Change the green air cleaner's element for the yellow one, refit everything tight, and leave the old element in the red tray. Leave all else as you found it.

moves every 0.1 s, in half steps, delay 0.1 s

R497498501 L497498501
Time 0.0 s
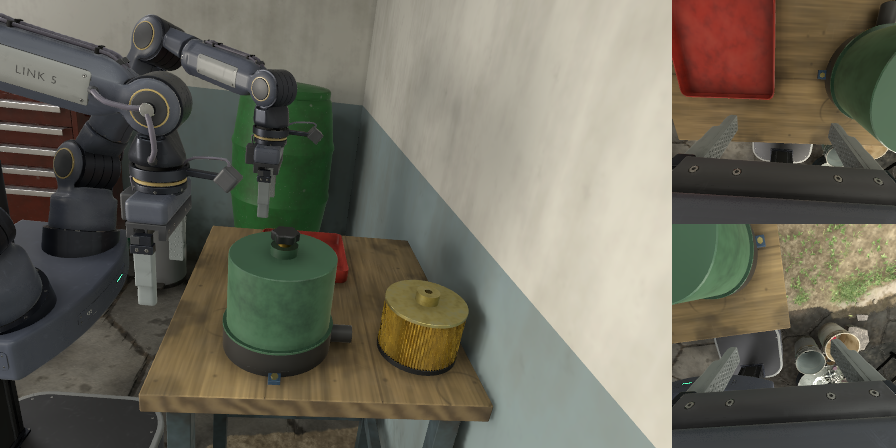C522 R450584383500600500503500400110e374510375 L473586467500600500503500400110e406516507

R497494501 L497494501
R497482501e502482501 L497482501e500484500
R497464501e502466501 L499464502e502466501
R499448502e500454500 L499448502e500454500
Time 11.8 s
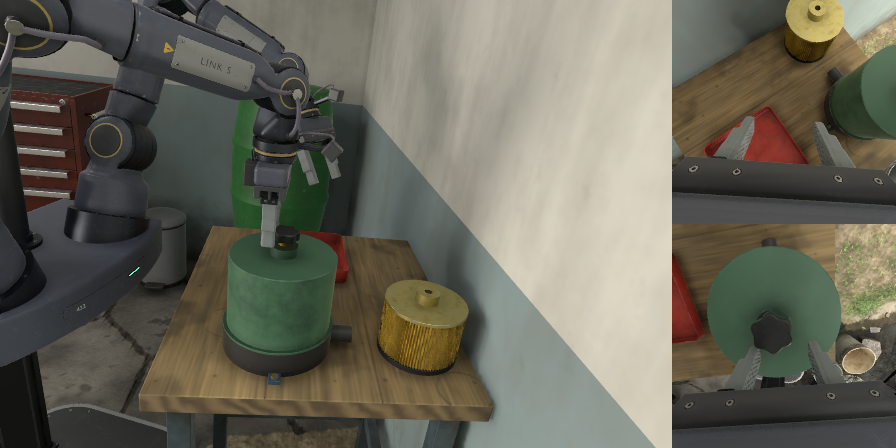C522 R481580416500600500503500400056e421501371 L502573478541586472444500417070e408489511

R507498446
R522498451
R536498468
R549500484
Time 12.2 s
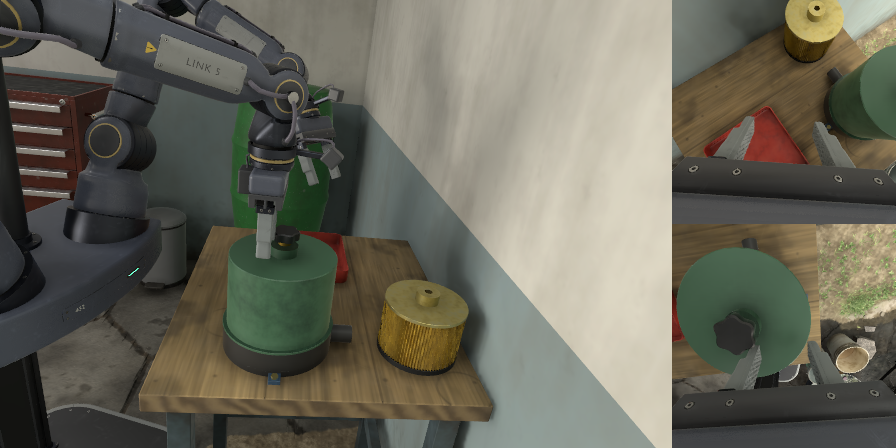C522 R482580406500600500503500400056e418501365 L502573478541587472444500417070e408489511

R550500500
R548498510
R540498524
R528498541
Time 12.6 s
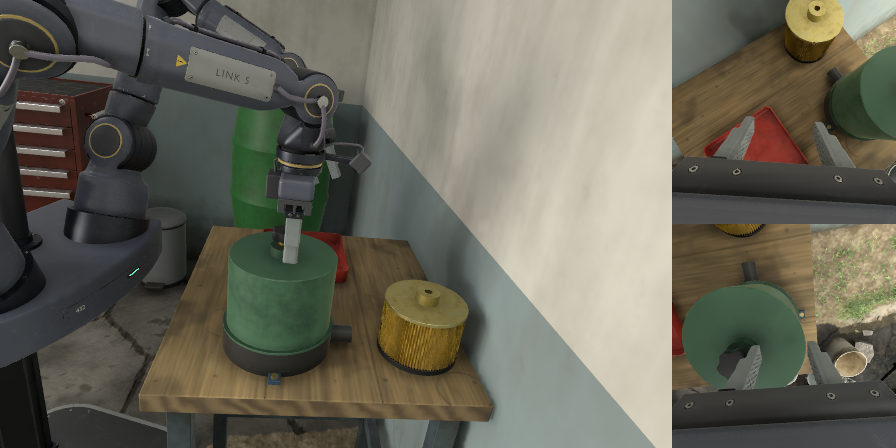C522 R493580406500600500502500400055e425506368 L502573478541587472444500417070e408489511

R508498550
R490498552
R472498544
R454498534
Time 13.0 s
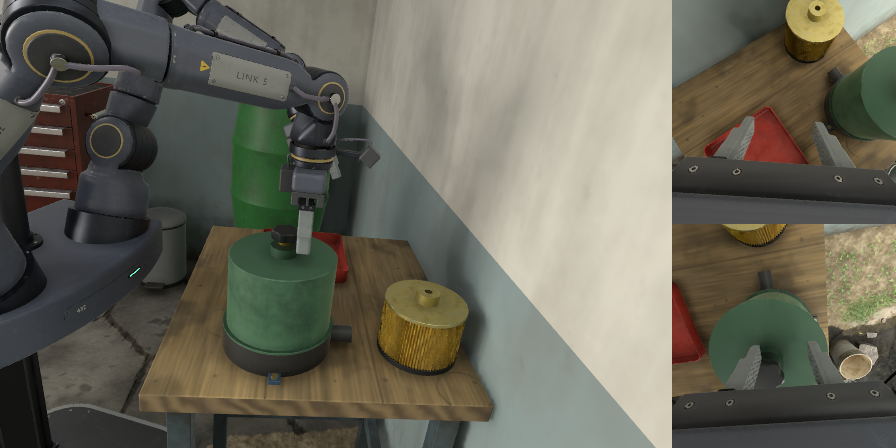C522 R495580415501600500501500400056e429508374 L502573478541587472444500417070e408489511

R442498513
R443498496
R448498483
R456498472
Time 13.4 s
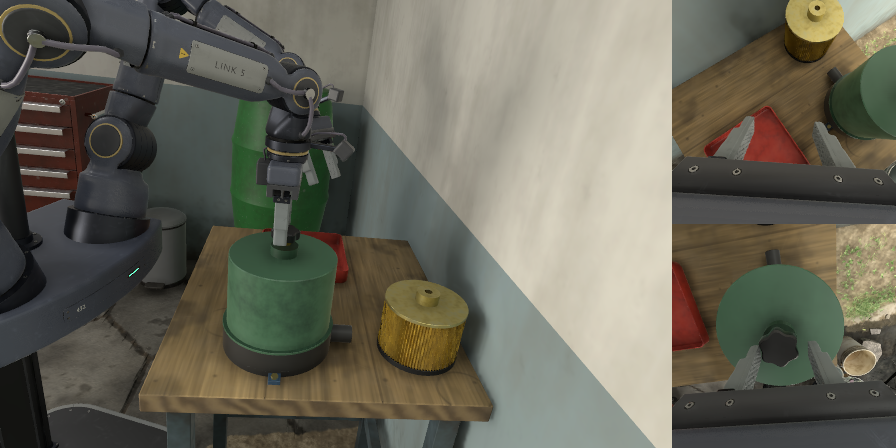C522 R485580418501600500502500400056e424504373 L502573478541586472444500417070e408489511

R469498456
R487498446e482496466
R508498447
R522498455
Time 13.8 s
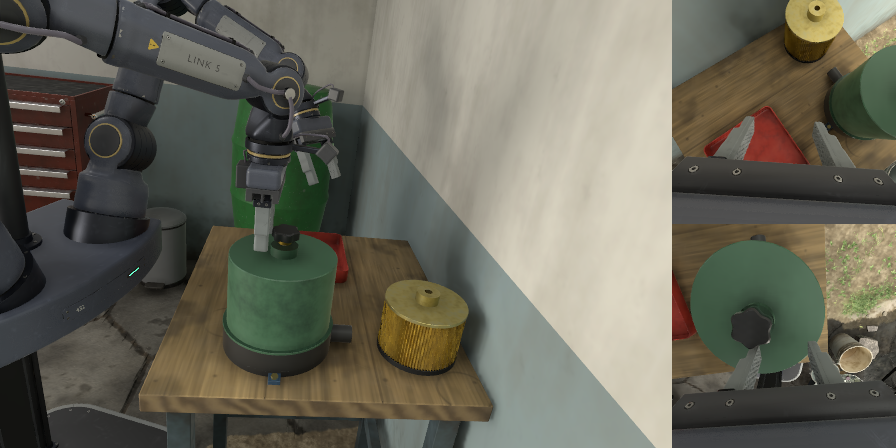C522 R480579410500600500503500400056e418501367 L502573478541586472444500417070e408489511

R538500469
R549500484
R552500501
R546498510
